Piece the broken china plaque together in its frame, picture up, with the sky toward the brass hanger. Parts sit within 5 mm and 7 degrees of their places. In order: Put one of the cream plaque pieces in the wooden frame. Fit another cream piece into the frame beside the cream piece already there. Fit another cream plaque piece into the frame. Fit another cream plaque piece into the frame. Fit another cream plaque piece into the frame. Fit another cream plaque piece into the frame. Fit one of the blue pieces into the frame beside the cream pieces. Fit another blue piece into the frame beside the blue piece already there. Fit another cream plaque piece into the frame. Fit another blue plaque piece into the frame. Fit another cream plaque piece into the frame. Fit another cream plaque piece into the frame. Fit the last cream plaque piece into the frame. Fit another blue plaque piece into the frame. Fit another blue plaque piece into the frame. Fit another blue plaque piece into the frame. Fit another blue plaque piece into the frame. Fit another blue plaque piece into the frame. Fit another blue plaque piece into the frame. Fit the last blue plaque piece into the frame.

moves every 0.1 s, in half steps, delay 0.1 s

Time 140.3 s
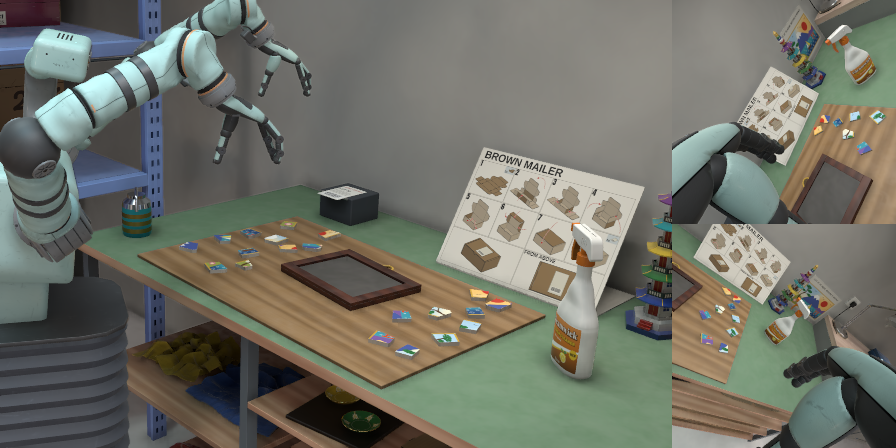C519 R472596618500600500597500526081t513490603i518589604m503590605e392585578 L488588723500600500404500474081t513510603i518411604m503410605e414579757

B541476421
B541476419
B541476419
B541477421
B540477423
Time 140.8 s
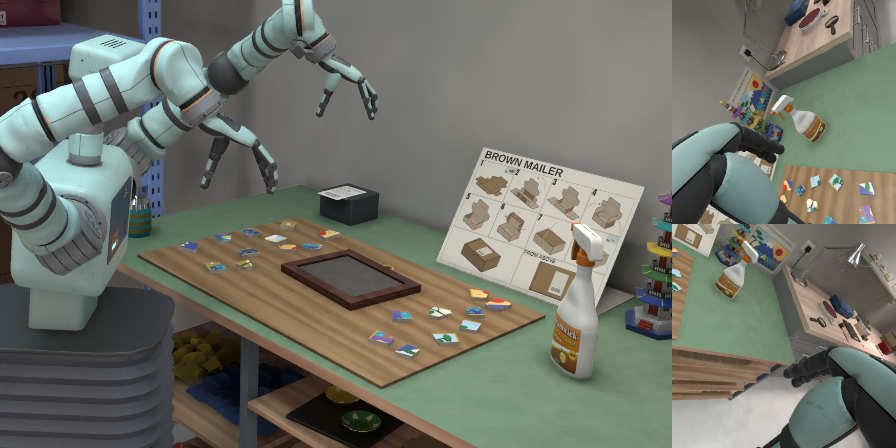C519 R470596581500600500600500498081t513490603i518589604m503590605e384585567 L515587678500600500400500502081t513510603i518411604m503410605e449579735

B539478425
B537479429
B534481433
B532482438
B529484445
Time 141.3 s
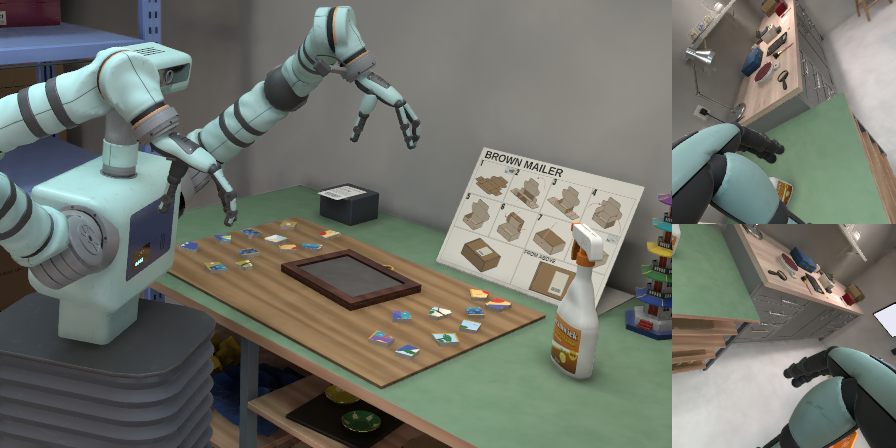C519 R458596544500600500595500469081t513490603i518589604m503590605e369585555 L529587623500600501405500531081t513510603i518411604m503410605e486579694

B525486452
B522489459
B518491466
B513493474
B509495483
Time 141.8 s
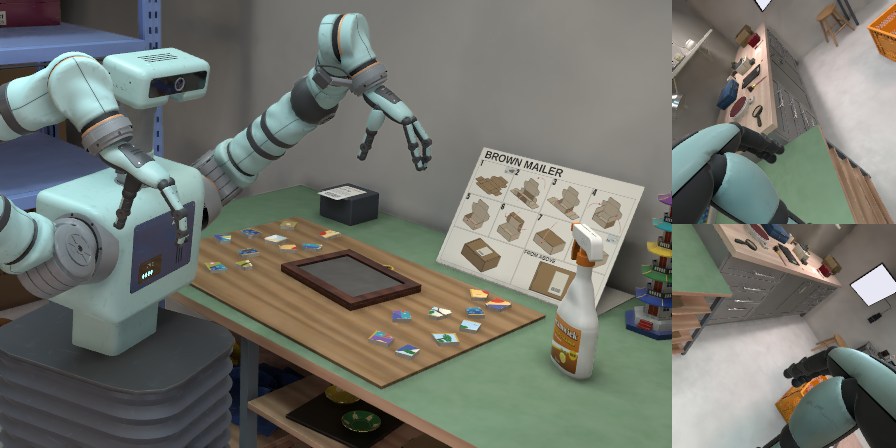C519 R448596527500600500589500455081t513490603i518589604m503590605e361585552 L530587595500600500411500545081t513510603i518411604m503410605e498579671

B505498492
B503505498
B505516500
B508527500
B509529500
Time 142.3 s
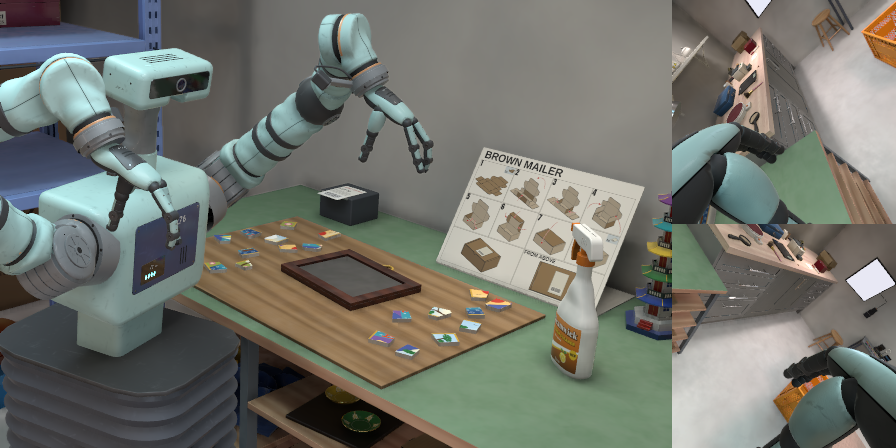C519 R449596530501600500589499454081t513490603i518589604m503590605e366584557 L532587596501600501411500546081t513510603i518411604m503410605e504579674

B507521501
hold
hold
hold
hold
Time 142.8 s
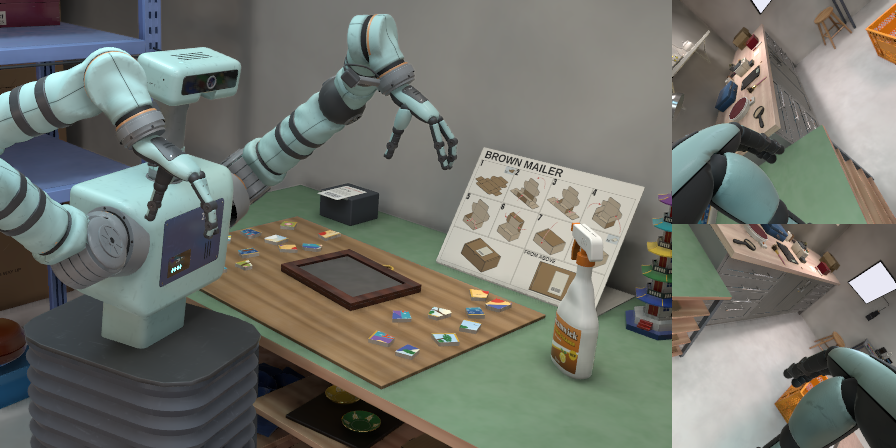C519 R456596535500600500589500454081t513490603i518589604m503590605e370585560 L539587602500600500411500546081t513510603i518411604m503410605e507579677

hold
hold
hold
hold
hold
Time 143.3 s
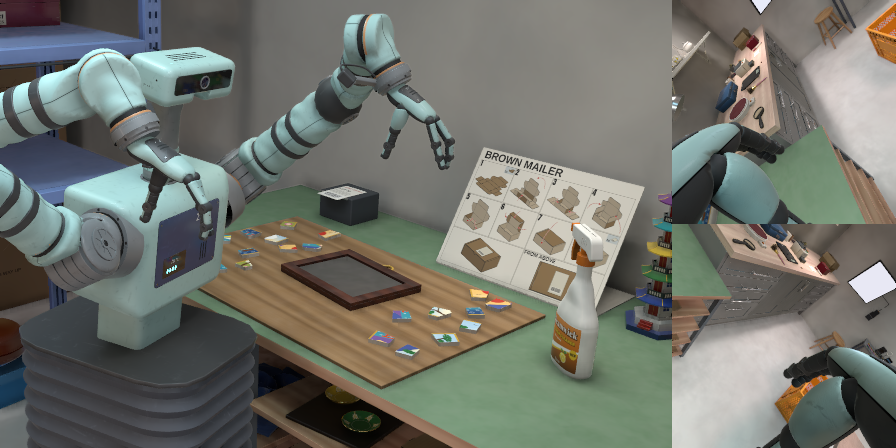C519 R456596536500600499589500454081t513490603i518589604m503590605e370585560 L539588603500600500411500546081t513510603i518411604m503410605e508579678

hold
L499498504500498500500
R501496506 L524508521497492505500
L561526550496480511500e535524526
L597550582494466519500e558542545
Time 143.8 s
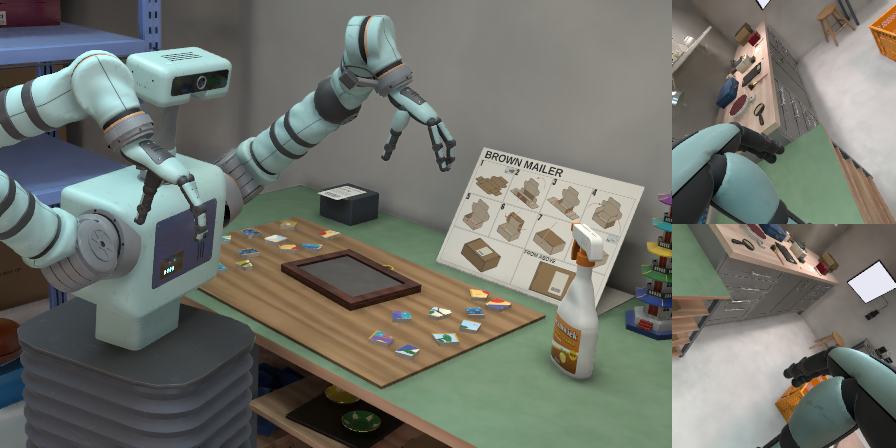C519 R455596535501600500589499454081t513490603i518589604m503590605e370584560 L544590606496600499408497539081t513510603i518411604m503410605e511581681

L625576616493452525500e575560569
L643600653492436527500e580580595
L646618690495424523500e571592617
L631632728500414520500e555598634
L608636760505408515500e532600648
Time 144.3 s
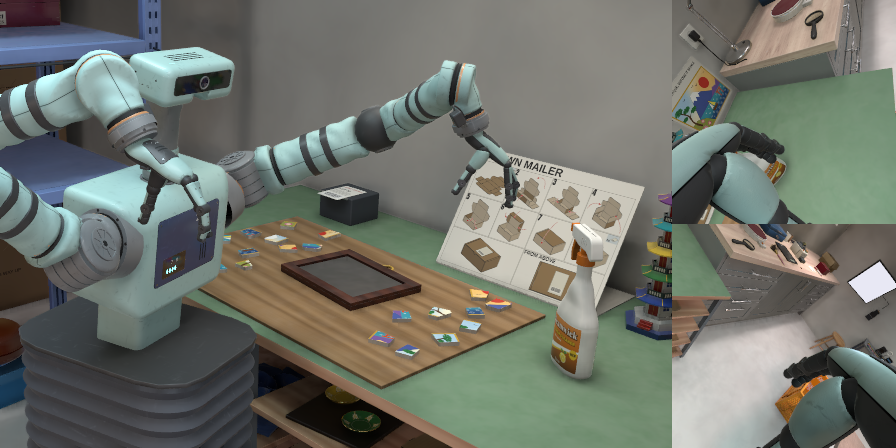C519 R456596535500600500589500454081t513490603i518589604m503590605e370585560 L578616643479597485404477486081t513510603i518411604m503410605e528598702

L574628775513408507500e504588652
L540608774520410500500e479568645
Re506500501 L507578757526418495500e461548625
L483550723528430492500e455530605
L472524678529444490500e455510578
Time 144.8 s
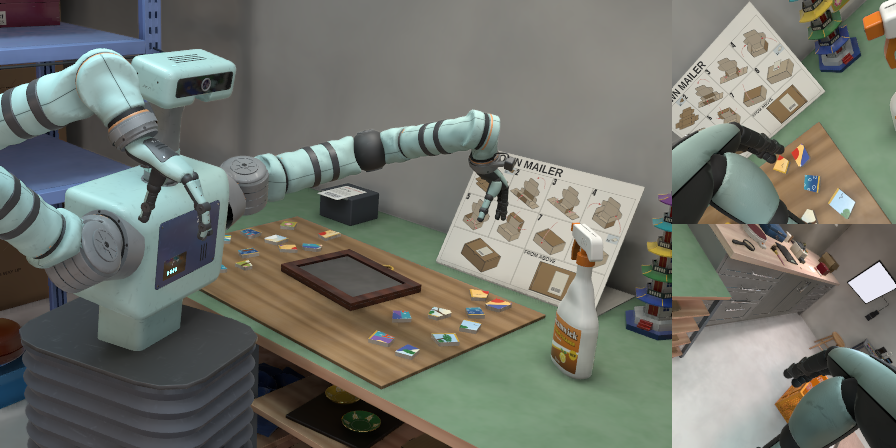C519 R456596536500600500589499454081t513490603i518589604m503590605e370585560 L592646716491599486446483417081t513510603i518411604m503410605e527619743

L472508631524458491500e464506554
L479500579518476494500
L491498533509490498500
hold
hold
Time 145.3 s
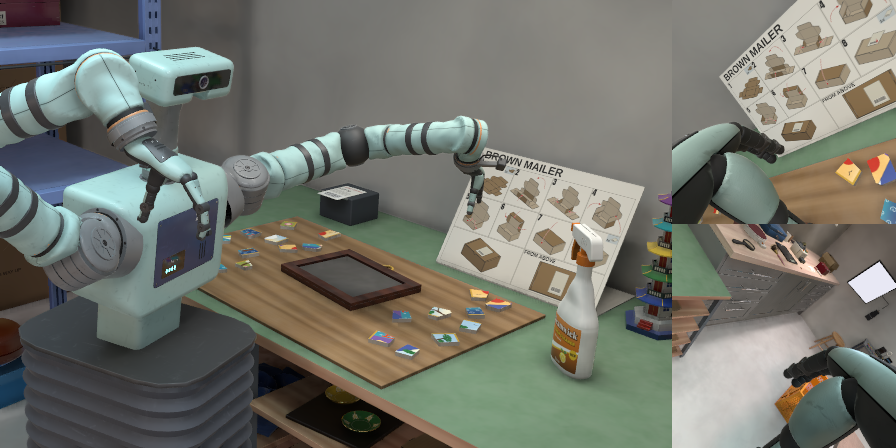C519 R455596535500600500589500454081t513490603i518589604m503590605e370585560 L588648741500600500470499405081t513510603i518411604m503410605e518621756

hold
hold
L496496501
L496496501
L494494501
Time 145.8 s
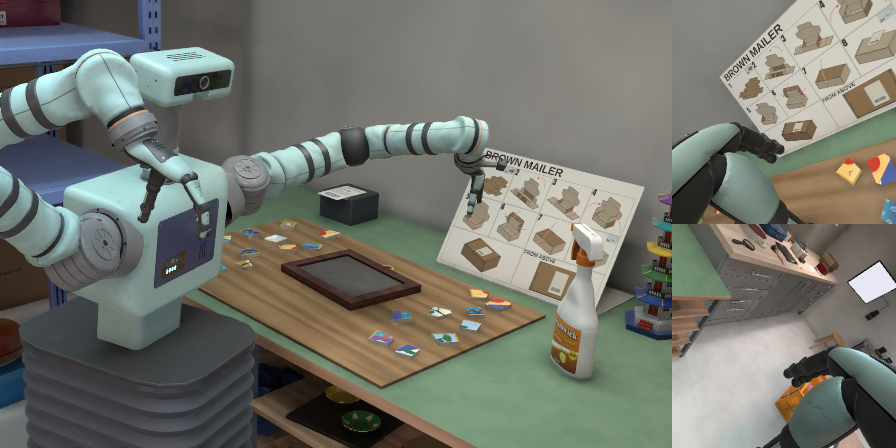C519 R455596535500600500589500454081t513490603i518589604m503590605e370585560 L588648741500600500470500405081t513510603i518411604m503410605e518620756

hold
hold
L498494500
R496488501e500490502 L496486501500500498500e496476499
R493474503e497476503 L496474501e490448500
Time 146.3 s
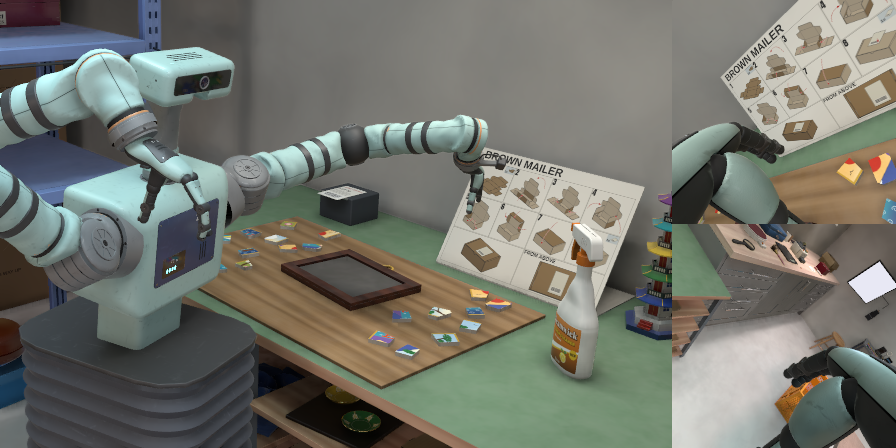C519 R455596535500600500589500454081t513490603i518589604m503590605e370585560 L588647741499600500470500405081t513510603i518411604m503410605e518620757

R493468503e495466503 L496466501e491440496
R496474501e500470500 L496472501e495454495
R500490498e503484497 L498488500e499476494
hold
hold
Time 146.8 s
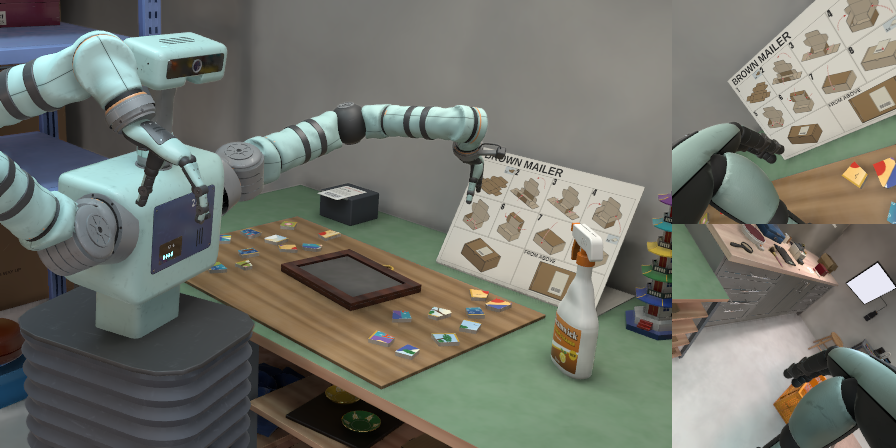C519 R455590535500600500589500454081t513490603i518589604m503590605e370578561 L587642741500600500470500405081t513510603i518411604m503410605e516608756

hold
hold
L496494501500500500500 B499501499
B494505489
B486512472
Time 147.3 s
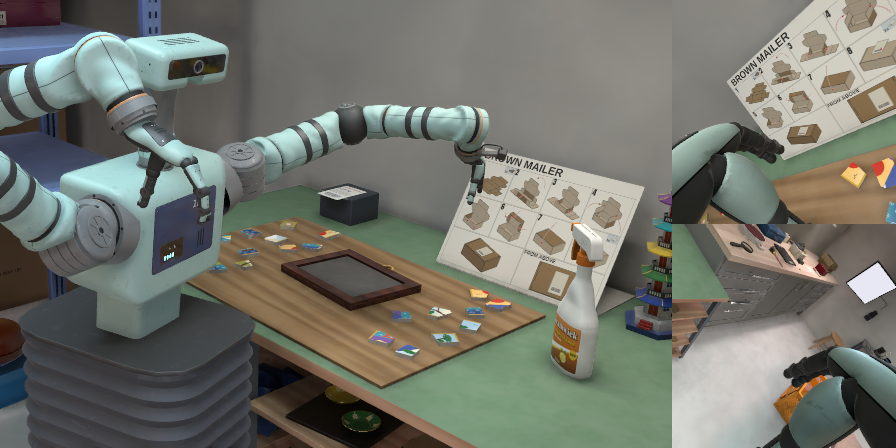C519 R454591535500600500588500453081t513490603i518589604m503590605e368578563 L588642740500600500469500405081t513510603i518411604m503410605e517608756

B478518457
B474521451
B476520455
B483514469
B493505487
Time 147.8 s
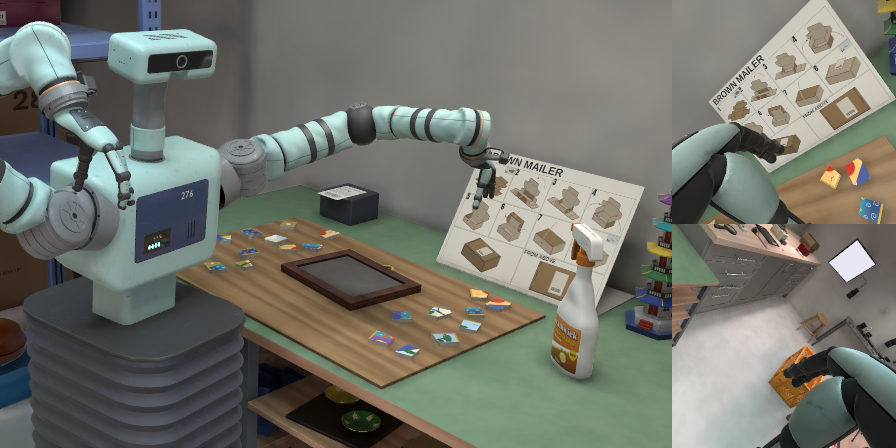C519 R427589548501600499580499440081t513490603i518589604m503590605e349578583 L591641730500600500455500411081t513510603i518411604m503410605e523608755

hold
hold
hold
hold
hold
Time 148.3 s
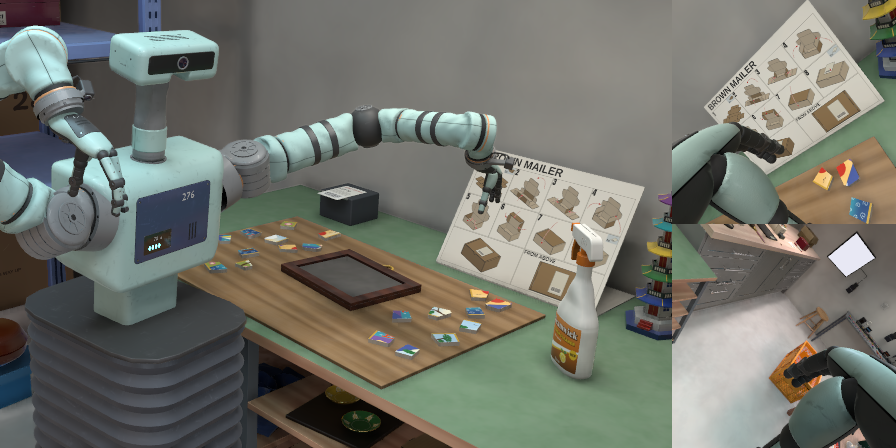C519 R428591545500600500579500439081t513490603i518589604m503590605e347578586 L593642725500600501454501411081t513510603i518411604m503410605e525608753

hold
hold
hold
hold
hold
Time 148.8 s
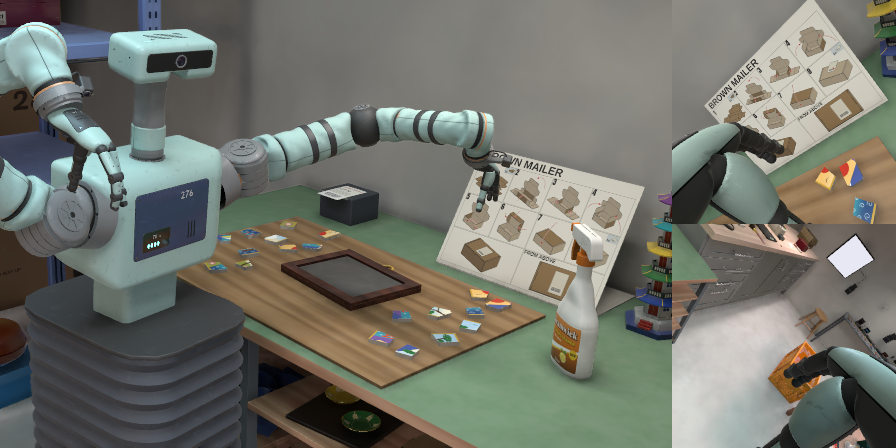C519 R427590547500600500580500439081t513490603i518589604m503590605e347578586 L593642727500600500454500411081t513510603i518411604m503410605e525608754

Le502514502
Le506528501
Le509534498
Le511538494
Le511538494
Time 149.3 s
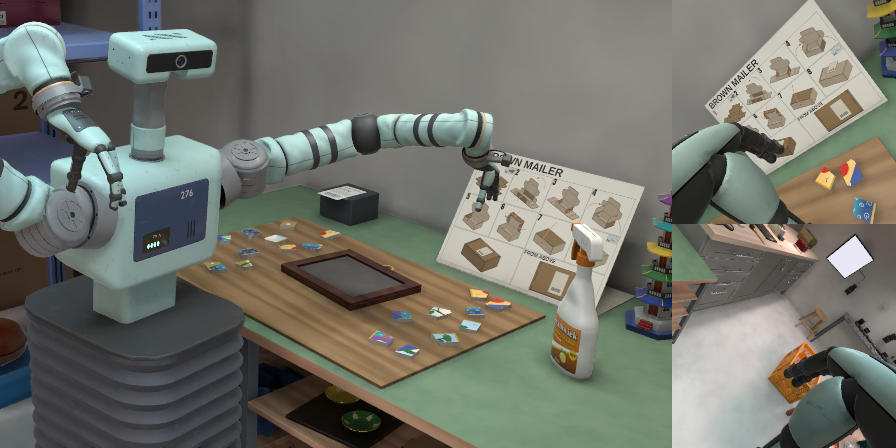C519 R427590547500600500580499439081t513490603i518589604m503590605e347578586 L592642727500600500454500411081t513510603i518411604m503410605e526613754

Re500498500 Le509534494
Le508530491
hold
hold
hold
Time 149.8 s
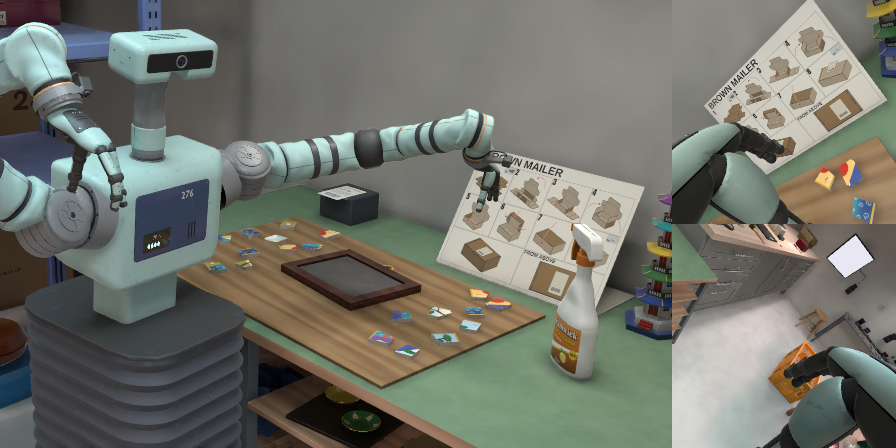C519 R427590547500600500580500439081t513490603i518589604m503590605e347578587 L592642727500600500454500411081t513510603i518411604m503410605e527621753

L498496502
hold
L497500503t500495501i500505501m500506500
L498508508500498500500t500489501i500511501m500511500
L500522518500496500500t500489501i500512501m500512500e496506509
L504538528500494500500t500496501i500502500m500501500e493506515
L507552536500490500500t500486501i500507501m500503500e488506520
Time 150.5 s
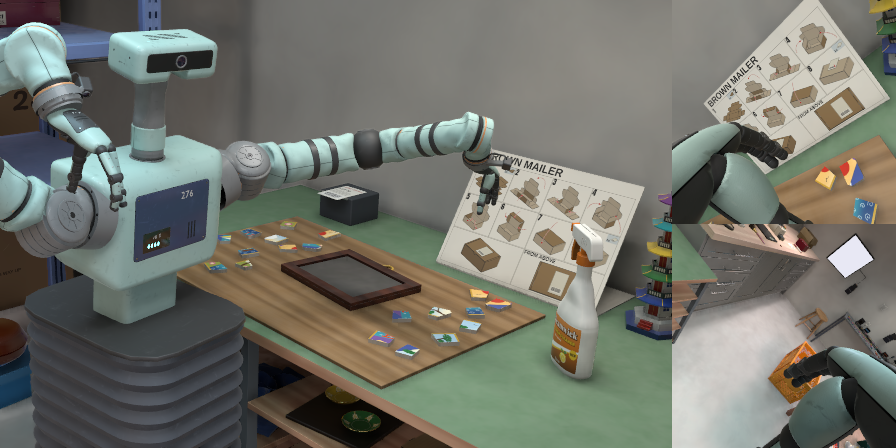C519 R427590547500600500580500439081t513490603i518589604m503590605e347578587 L593645729500600500456500410068t513501605i518421606m503420605e527621754

L509566545500488500500t500497500i500504500m500504500e490510518
L510574551500488500500t500500499i500503499m500505500e490520518
L509578553500488498500t500502499i500500499m500503500e493530515
L509578553500486498500t500491500i500505500m500504500
L507578553500486500500t500499500i500500501m500501500
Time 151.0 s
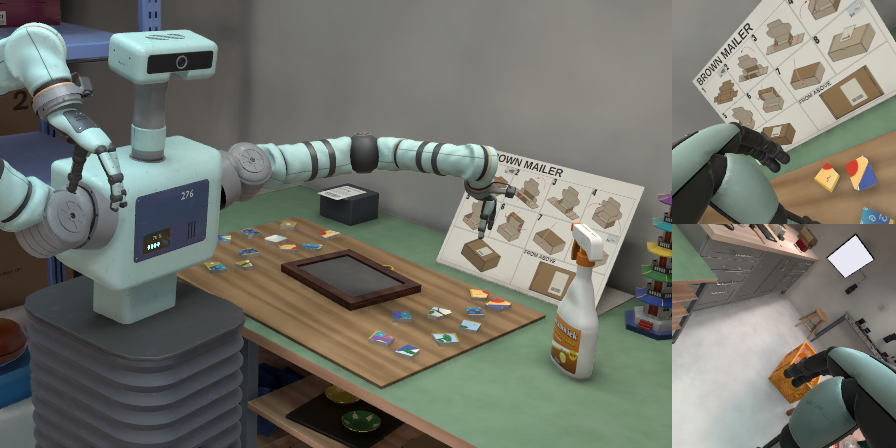C519 R427590547500600500580500439081t513490603i518589604m503590605e346578586 L596666743500600500467500406059t513496605i518426605m504425605e524627759

L507580553500488500500i500499500
L510578551500488498500
L510578549500488498500
L508578549500488498500
L507574544500488500500
